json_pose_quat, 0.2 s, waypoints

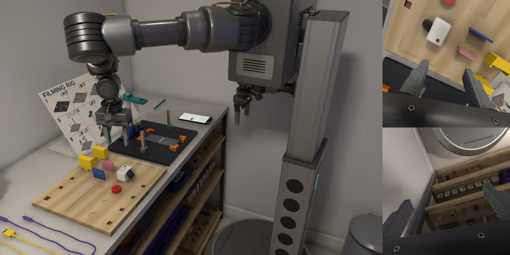R 226 -221 26, 0 0 -100, 0 100 0, 110. L 450 385 148, 0 0 -100, 93 38 0, 54. Base. Camera -258 1043 703, 46 -75 -48, -86 -51 -2
{"right": {"position": [0.226, -0.221, 0.026], "rotation": [0.000, 0.000, -1.000, 0.000], "gripper": 0.110}, "left": {"position": [0.450, 0.385, 0.148], "rotation": [0.000, -0.557, -0.830, 0.001], "gripper": 0.054}, "base": [0.000, 0.000, 0.000]}

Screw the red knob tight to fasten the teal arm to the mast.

{"right": {"position": [0.226, -0.222, 0.026]}, "left": {"position": [0.420, 0.432, 0.125], "rotation": [0.000, -0.535, -0.845, 0.001]}}
